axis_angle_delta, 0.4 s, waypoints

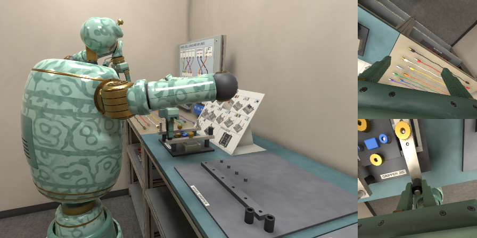R 362 -131 94, 0 0 -100, -35 -94 0, 19. L 378 298 273, 21 0 -98, -1 100 0, 110. Base. Camera -214 -864 388, 63 74 -24, 76 -65 0

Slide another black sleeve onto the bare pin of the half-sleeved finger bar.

right position: 0.1 0.0 0.0; rotation: 0.36 0.56 0.74 0.2; gripper: 3.0
left position: 0.0 0.0 0.0; rotation: -0.30 0.92 0.25 0.4
base: 0.0 0.0 0.0
